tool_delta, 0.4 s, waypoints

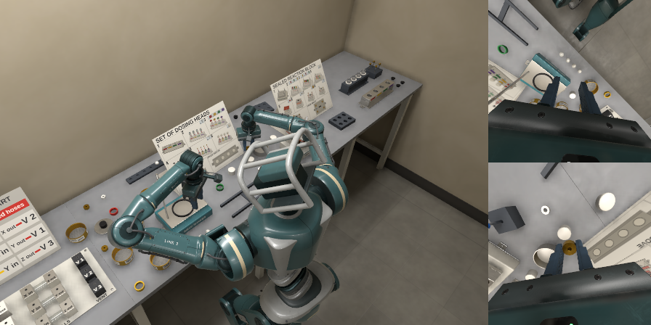R 23 1168 1273, 0 100 1, -97 0 -24, 24. L -169 1004 803, 0 100 1, -30 1 -96, 37. Base. Camera 2094, 0 71 71, 100 0 0

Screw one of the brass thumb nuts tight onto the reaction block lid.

R506418456499500507494 L500500499 B500500500
